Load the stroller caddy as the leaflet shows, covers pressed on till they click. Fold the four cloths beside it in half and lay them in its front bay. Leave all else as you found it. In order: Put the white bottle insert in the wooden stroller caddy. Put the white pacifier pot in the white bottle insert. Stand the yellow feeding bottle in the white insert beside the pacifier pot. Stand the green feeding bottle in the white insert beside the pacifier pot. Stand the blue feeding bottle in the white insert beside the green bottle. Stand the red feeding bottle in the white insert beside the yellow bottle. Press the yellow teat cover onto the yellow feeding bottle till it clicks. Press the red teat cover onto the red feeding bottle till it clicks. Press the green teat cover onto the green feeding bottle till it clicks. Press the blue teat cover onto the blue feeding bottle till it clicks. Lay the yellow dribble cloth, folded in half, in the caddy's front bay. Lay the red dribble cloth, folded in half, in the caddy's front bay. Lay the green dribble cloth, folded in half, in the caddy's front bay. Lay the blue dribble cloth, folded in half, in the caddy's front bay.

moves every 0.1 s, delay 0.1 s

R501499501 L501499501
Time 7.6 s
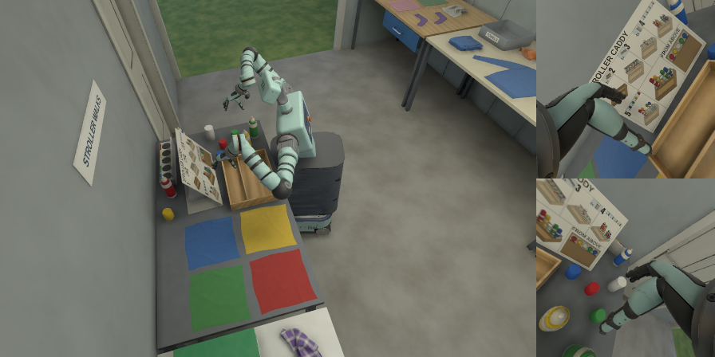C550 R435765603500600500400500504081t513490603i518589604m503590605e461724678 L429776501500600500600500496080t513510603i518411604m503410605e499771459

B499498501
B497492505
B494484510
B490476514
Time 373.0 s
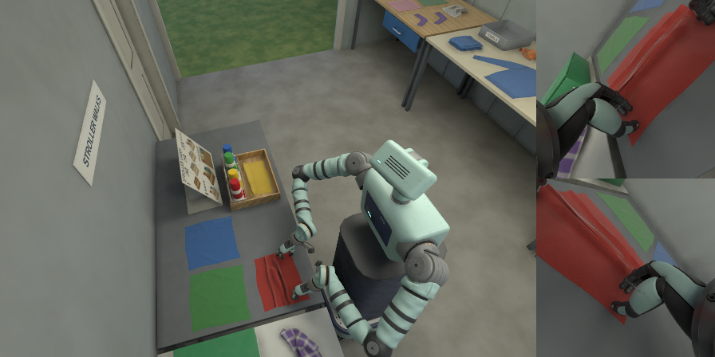C550 R501835407500600500403499476025t513520604i517558605m503559605e524780487 L515834362500600500597500524021t513477604i518443605m503443606e574784302

L501498500
L501499500
R501500500t500500501 L501500500
L501501500
L501501500
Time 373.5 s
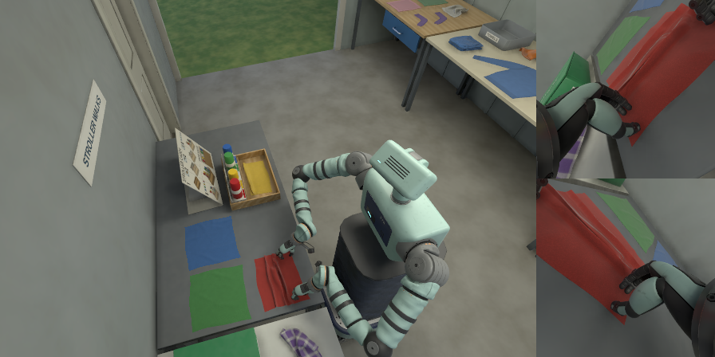C550 R501835407500600500403499476025t513521604i517558605m503558605e524780487 L515835362500600500597500524025t513479604i517442605m503442605e574784302

Rm500499499 L501502500
Rt500499500
R500501500
Rm500501500 Lm500500501
Li501500501
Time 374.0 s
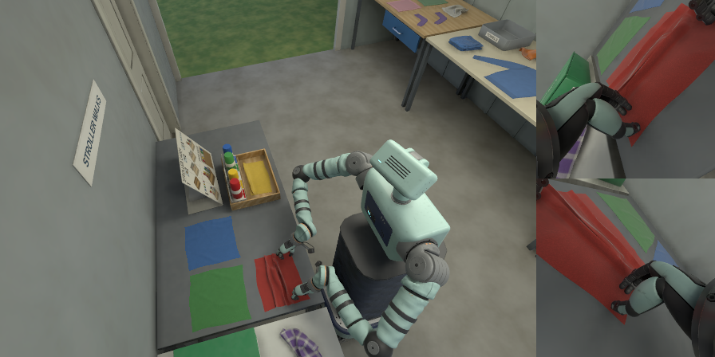C550 R501835407500600500403500476024t512521604i517558605m503558605e524780487 L515835362500600500597500524025t513479604i518442605m503442605e574784302

Rt500498500
hold
R503501501 L503502501
R507500503 L506501502
R510500504 L509501503
R511501503 L510501503
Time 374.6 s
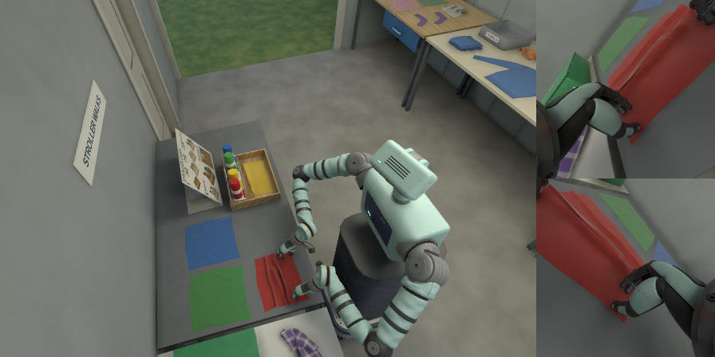C550 R502835408500600500403500476025t512521604i517560605m503558605e525781488 L516834362499600500597501525027t513480604i518440606m503441606e575785302

R512501503t500497501 L511501503i500504499
R513500504 L511501503
R512501504i501497500 L510501503i499504499
R511501503t500495501i501497500 L510501502i499500500m501504499
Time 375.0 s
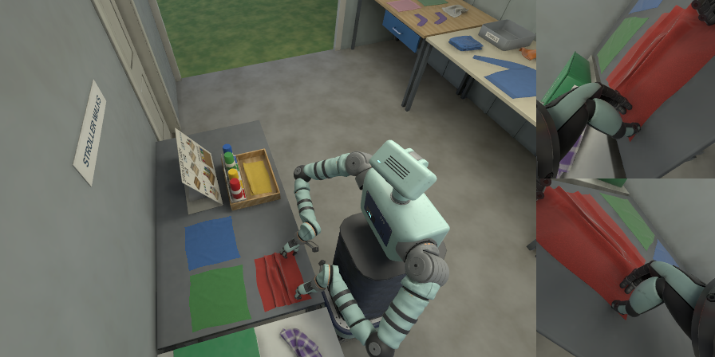C550 R507835409499600499403499476023t513523604i517559605m503558605e527782489 L519834363499600500597501524026t513480604i518442605m503438606e576786301

R509501502 L508501502i500499500m501505499
R506501501t500493501
Lm500506499
Rt500493501
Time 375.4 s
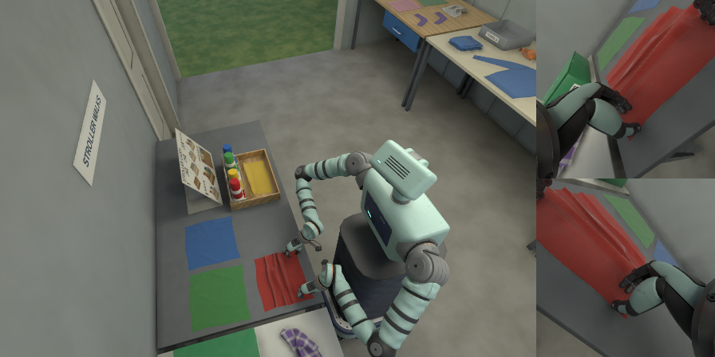C550 R509835409499600500403499476024t513522604i518559606m503558605e527783490 L521835363500600500597501524026t513480604i518442605m504440606e577787301

hold
Ri499497500 Lm500504499
R505501501t500493500i499497499 L504500501
R509500503t500493501i499497499 L507500502m500499500
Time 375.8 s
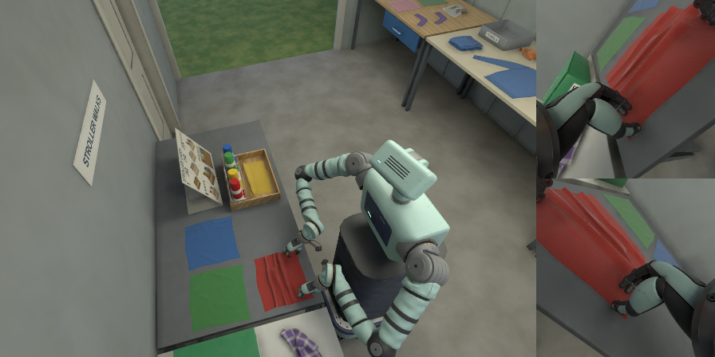C550 R509835409499600500403499476025t513521605i518559606m503558605e528783490 L522835363500600500597500525024t513480604i518441605m504445605e578787301

R512500503 L510501503i500502500m500497501
R512500503i499500500 L511501504
R512501503i500502500 L512501504i499506499
R512501504 L512501503i499507499
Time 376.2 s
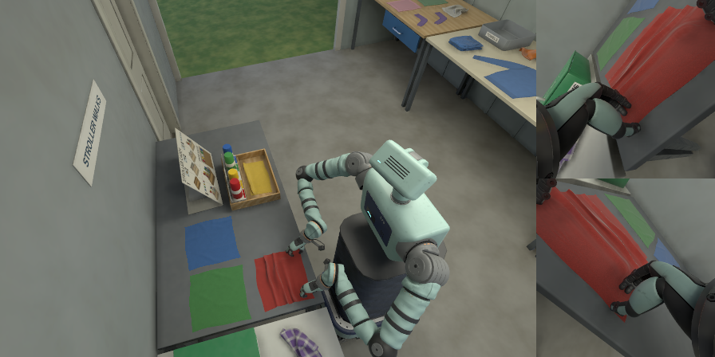C550 R514835410500600500403500476025t513520605i517556605m503558605e529785491 L525835364499600500597501525027t513480604i518437606m504443605e580789301

R512501504t500494500 L511502503i499508499
R512500503 L511502503i500506499
R510500502 L510502503i501500500m499503499
R506500501 Li501498500m499505499
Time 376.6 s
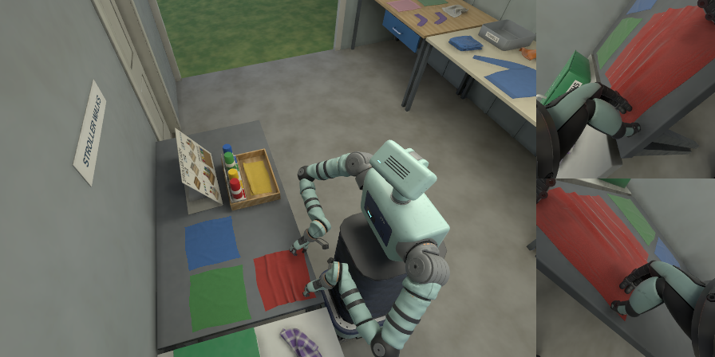C550 R518835412500600500403500476026t513520604i517558605m503558605e532787492 L529835365499600500597501524026t513480604i517445605m504437606e581790302

Lm500507499
Li500498500m500507499
Rt500496501 Lm500508499
R499496500t500488500i500507500m500507500 L501498500t500507500i500493500m500500499
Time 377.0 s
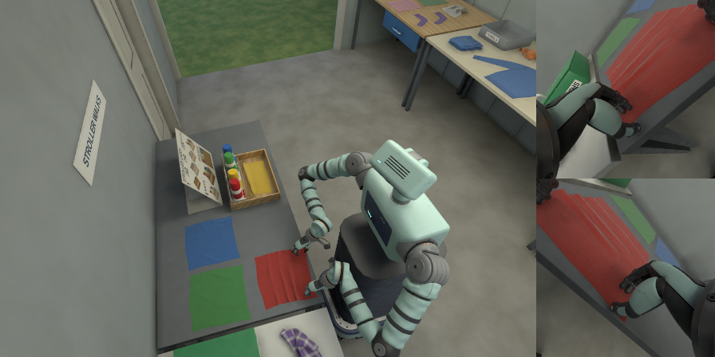C550 R519835412500600500403500476027t513519604i517558605m503558605e532787492 L529835365499600500597501524026t513480604i518442605m503439605e582790302

R494490500500499500500t500487500 L497491499t500508500i500492500m500497500
R487487498t500494500 L487487497i500493500m500494500
R480489495t500502500 L477489495t500503500i500497500m500495500
R475492494e488487495 L472491494m500497500e483486499
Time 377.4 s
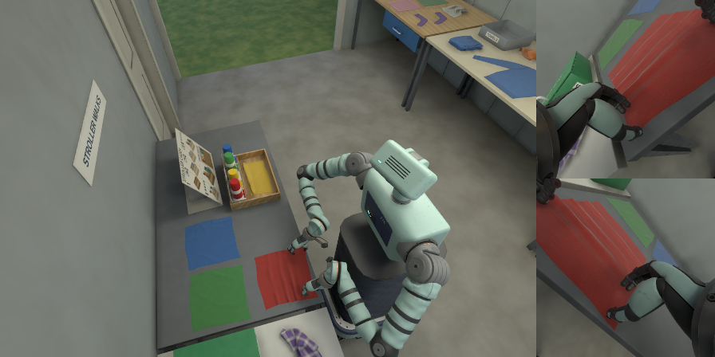C550 R514832411500600500403500475044t513508605i517565605m503565605e530785492 L525831364500600500597500524038t513487604i518435605m503437605e580789302

R474493494t500504500e488487494 L471491494
R474495495e490490494 L472495494
R474499495e492492494 L473500494
R474502495500500501500e493493493 L473502494
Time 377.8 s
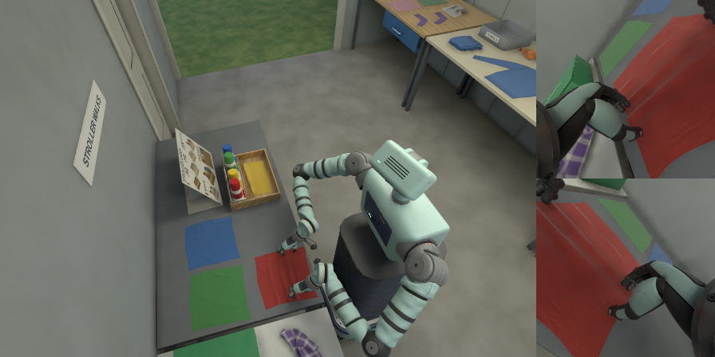C550 R502830409500600500403500475040t513513605i517565605m503565605e525780490 L512830362501600500597499525040t513487604i518434605m503435605e573784302

R474503494 L474503495
R480502496 L480502496
L491500498
R500498500
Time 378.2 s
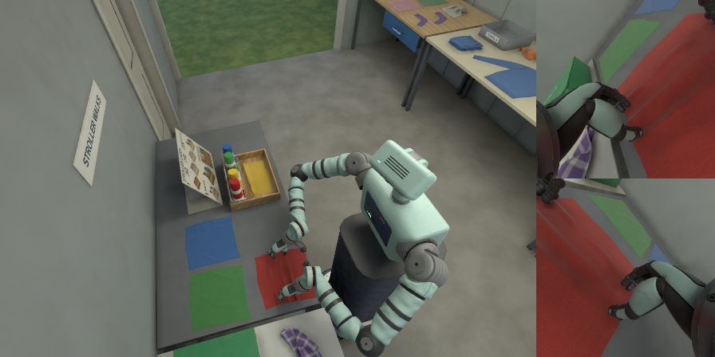C550 R492831407500600500403500475040t513513605i517565605m503565605e522777487 L501831360501600500597499524040t513487604i518434605m503435605e568781305

hold
R501499500 L502498500
hold
R501501500 L501501500
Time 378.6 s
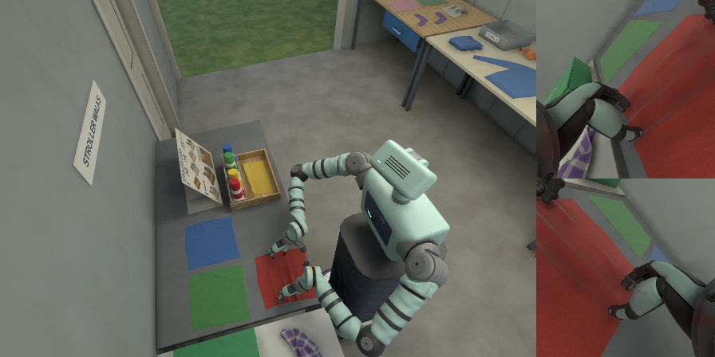C550 R492831407499600500403499475040t513513605i517565605m503565605e522777487 L502831360500600500597500524040t513487604i518434605m503435605e568781304

R501504500 L501504501
R502507501 L501506501
R502507501 L501506501500501501500
R501505501 L501504501
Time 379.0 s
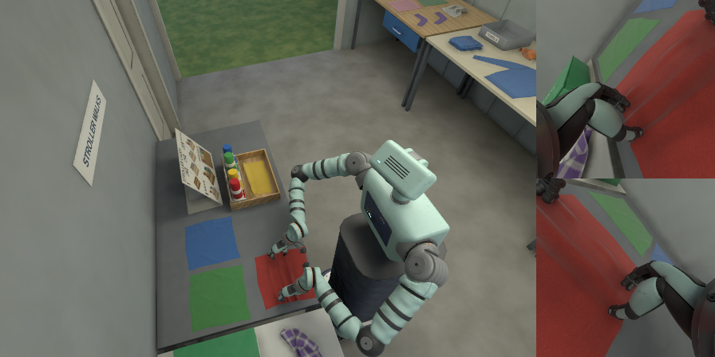C550 R492835407499600500403499475040t513513605i517565605m503565605e523779487 L501834360500600500597500524040t513487604i518434605m503435605e568783305

L501501500
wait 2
L501499500
L501500500
R501500501 L501501500
R501501500 L501502500
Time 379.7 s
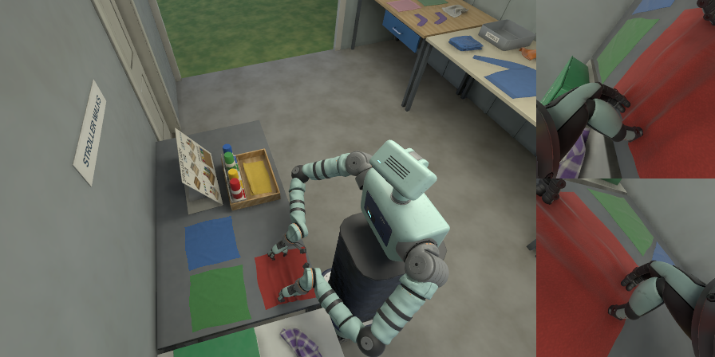C550 R492835407500600500403500475039t513513605i517565605m503565605e523779487 L502835360499600500597501524040t513487604i518434605m503435605e569783305

R501501500
Lm501499501
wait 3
Rt500505500i500495500m500495500 Lt500494500i500505500m500505500
Rt500511500i500489500m500490500 Lt500489500i500511500m500511500
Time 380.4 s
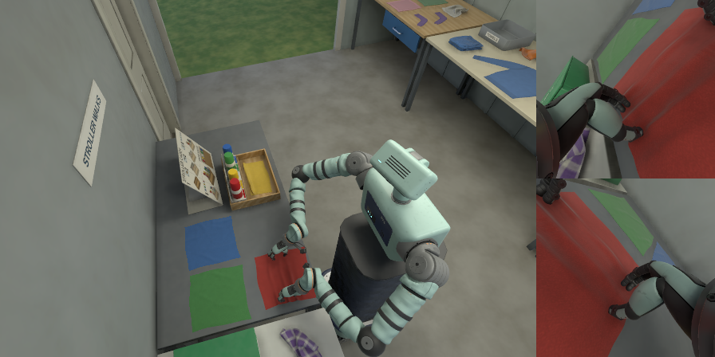C550 R492835407500600500403500475039t513514604i517565605m503565605e523779487 L502835360499600500597501524040t513487604i518434605m504435605e569783305

Rt500504499i500498500m500500501 Lt500495500i500502500m500501500
Rt501512498i500496499m500499500 Lt500488498i499505499m500504499
Rt502519496i500492498m500496499 L501502500t501483496i499508498m500507498
Rt501520496 Lt501482496
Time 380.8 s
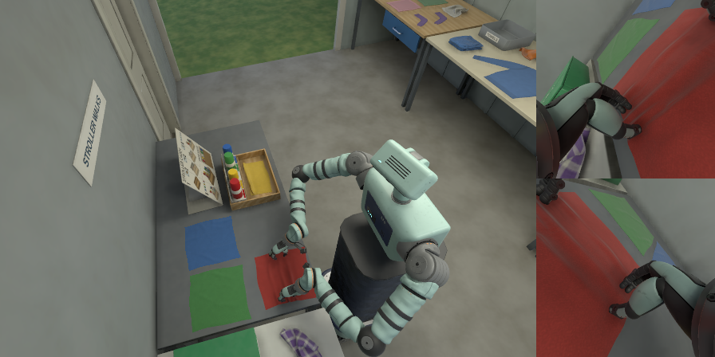C550 R493835407500600500403500475031t513516604i517559605m503561605e523779487 L502835360499600500597501524031t513482605i518440605m503437605e569783305

Rm500495499 L500501500i500507498m500506499
Rt500508498i500495499m500495499 Lt501492498i500505499m500506500
R502500501i500496499m500495499 Lm500505500
Ri500496499 L503501501i500503500m500505500
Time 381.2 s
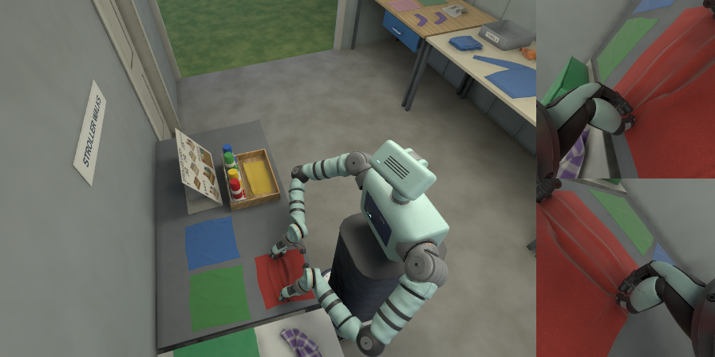C550 R492836407499600500403499475005t514535601i517550603m503556604e523779487 L501835360499600500597501524006t514465601i517450603m503443604e569783305

R502500501t500503500i500497500m500495500 Lt500497499i500504499m500506499
Rt500502500
Rt500500501i500498500 Lt500498500i500503500
Rt500498501 Lt500500501i500501500m500502500
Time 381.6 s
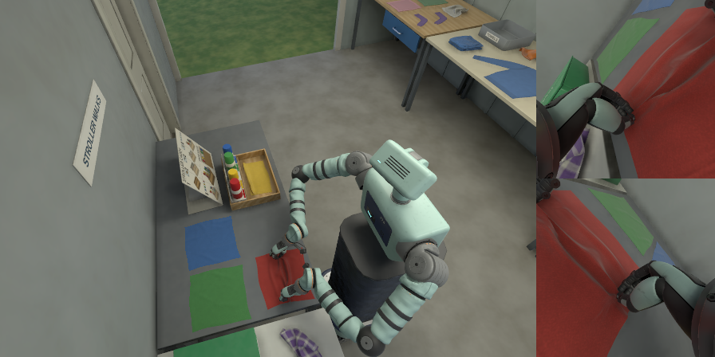C550 R492836407499600500403499475000t514537601i518548603m503551604e523779487 L501835360499600500597501524001t514464601i517452603m503447604e569783305

Rt499496502i500500501m500500501 Lt499503502i500500501m500501501
Rt499495502 Lt499504502
Rt500499500i500499500 Lt500501501i500501500m500501501
Rt501508497i500494498m500497499 Lt501493497i500506498m500504499
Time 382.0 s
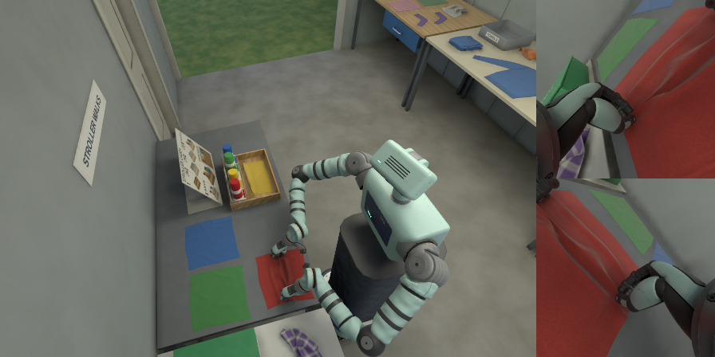C550 R492835407499600500403499475003t513533603i518548604m503550604e523779487 L501835360499600500597501524003t513466603i517452604m503449604e569783305

R501501500t502514494i499490496m500494498 Lt501487494i500509496m500506498
L502502500t501488495i500509497
hold
Rt502511496 Lt501488495
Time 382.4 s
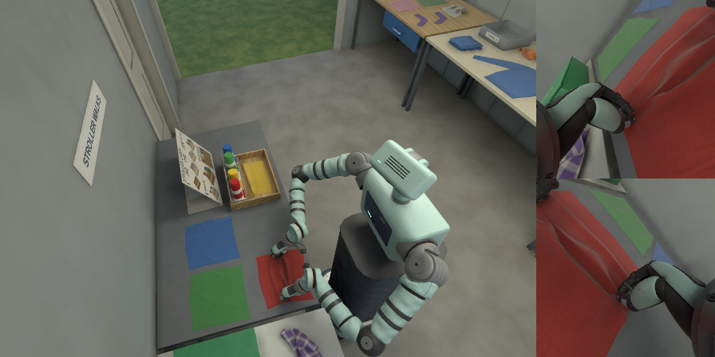C550 R492835407499600500403499475000t513537601i517547604m503546603e523779487 L501835360499600500597501524000t514465602i518453604m503453603e569783305

Ri500490497 Lm500503500
R501501501 L501501501t501487495i499510497
Rt502511495i500489496m500497499
Rt502512495 Li499510496
Lt501485494i499511496m501504499
Ri500489496
hold
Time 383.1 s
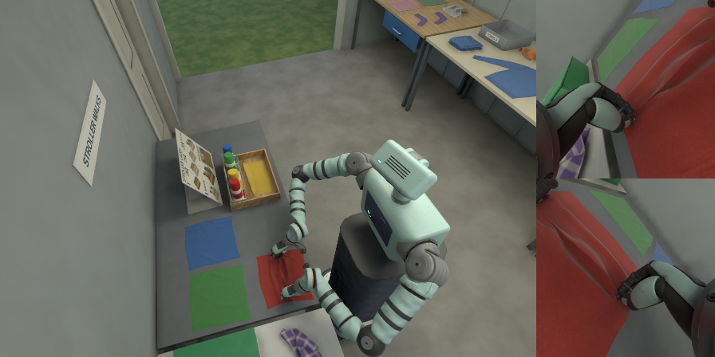C550 R492835407499600500403499475000t513538602i517547604m503545603e523779487 L501835360499600500597501524000t514465603i517453604m504454604e569783305

Rm501497499 Lm500504498
Lt501484493i500512495
R501500500i498489495 L502499500
R501497500t502512494 L502496500
R502494501 L501494500
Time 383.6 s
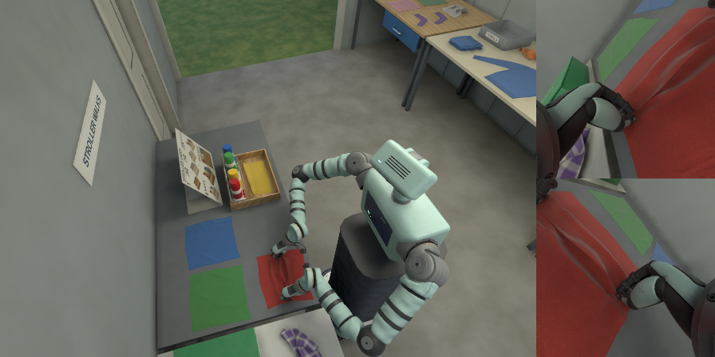C550 R492835407499600500403499475000t513540602i517543604m504545603e523779487 L502835360499600500597501524000t514465603i519453605m504455604e569783305

R501492501t502511495 L501492500
R501490500i500491496 L501489501
R502488500 L501487501
R501487500 L501488500
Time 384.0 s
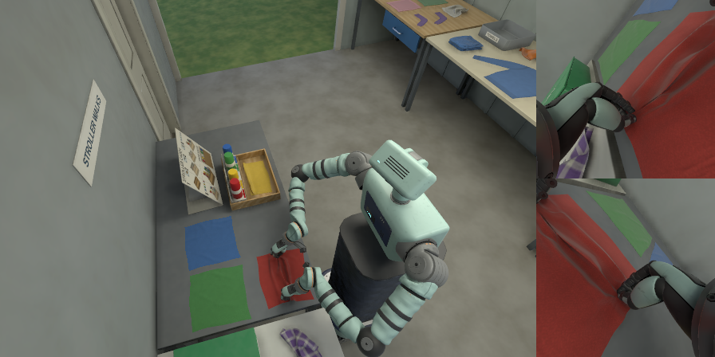C550 R492832407499600500403499475000t513540601i517545604m504545604e523778487 L502831360499600500597501524000t514465603i519453605m504455604e568782304

R500488500 L501489500
R501492500 L500492500
L500496500
R501498500
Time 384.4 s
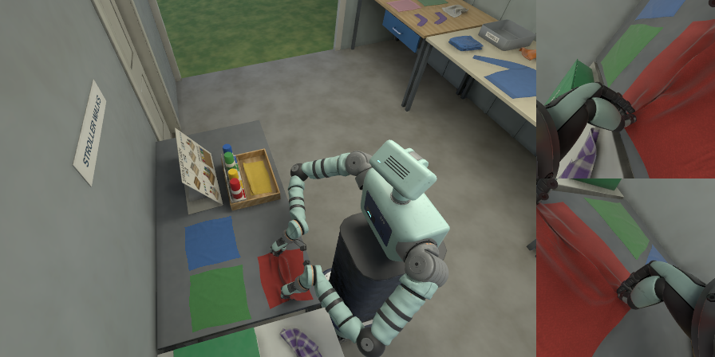C550 R492828407499600500403499475000t513540601i517545604m504545604e522777488 L501828360500600500597500524000t514465603i519453605m504455604e568781304

hold
R501498500 L502498500
R501492500500501500500 L502492500
R501485500 L501485501
R501482500500501499500 L502482501500501500500
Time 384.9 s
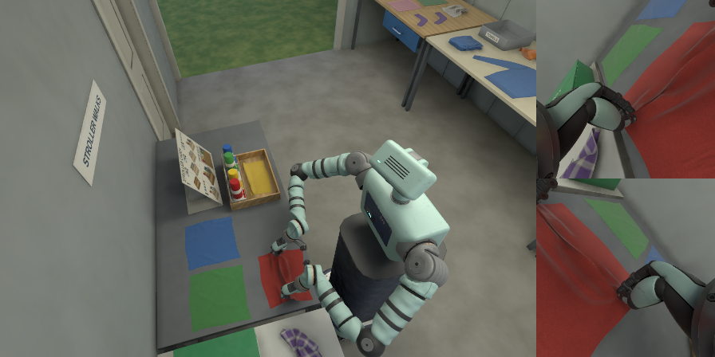C550 R492826407500600500403499476000t513540601i517545604m504545604e521776488 L502825360499600500597501524000t514465603i519453605m504455604e567780304

R501481500 L502482500
R501481500500501500500 L502482500500501500500
R501481500500502500500 L502482500e495490497
R501481500 L502482501500501499500
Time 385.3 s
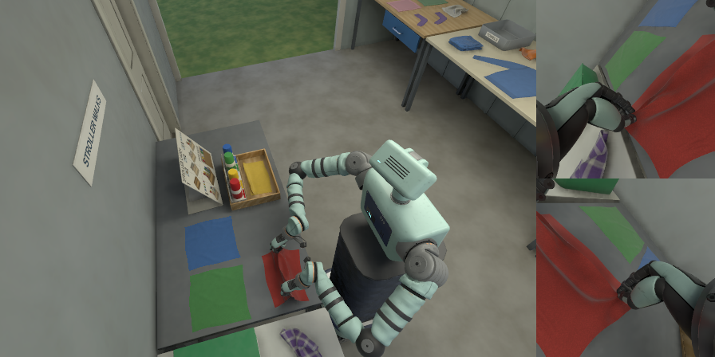C550 R492818407500600500402500478000t513540601i517545604m504545604e520773487 L502818360499600500597501522000t514465603i519453605m504455604e566777302

R501481500500501500500e493489498 L502482500
R502481500 L503480500
R503479500 L504479501
R503478501501499500500 L504478501
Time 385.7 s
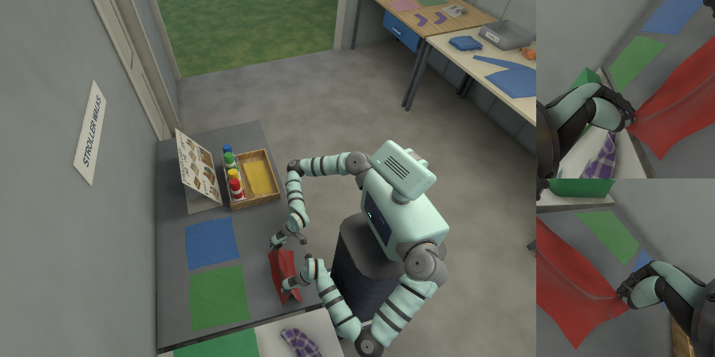C550 R493810407500600500402500479000t513540601i517545604m504545604e517768487 L503810360500600500598500522000t514465603i519453605m504455604e564773301

R504477501 L504478501500499500500
R504477500 L505478501
R503478500500499500500 L505478501
R503479500 L505478501500499500500
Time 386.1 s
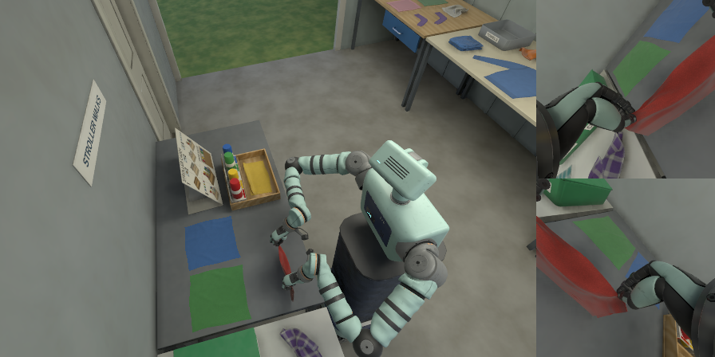C550 R494801407500600500402500478000t513540601i517545604m504545604e515762487 L505801361500600500597500522000t514465603i519453605m504455604e562768300

R504478500 L504478501
R504477501500499500500 L504478501
R503478501 L505478501500499500500
R503478500 L505478501
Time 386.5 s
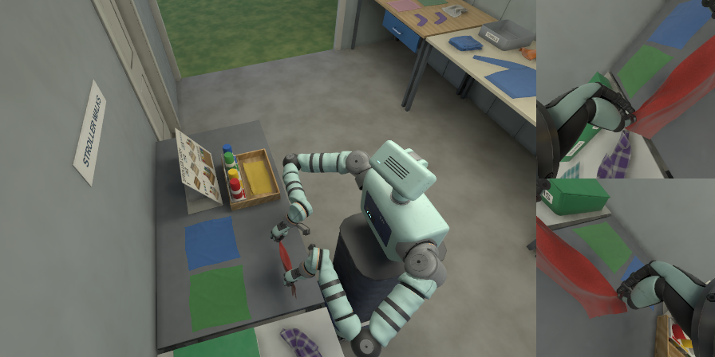C550 R495791407500600500403500477000t513540601i517545604m504545604e513756487 L506791361500600500597500523000t514465603i519453605m504455604e559762299

R504479500500499500500 L505479501
R503486500 L503486500
hold
L501498500
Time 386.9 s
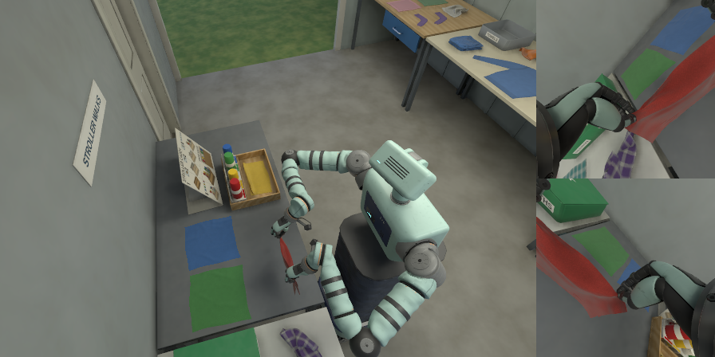C550 R496785407500600500403500476000t513540601i517545604m504545604e512752487 L508785361500600500597500524000t514465603i519453605m504455604e558757299

hold
hold
hold
hold
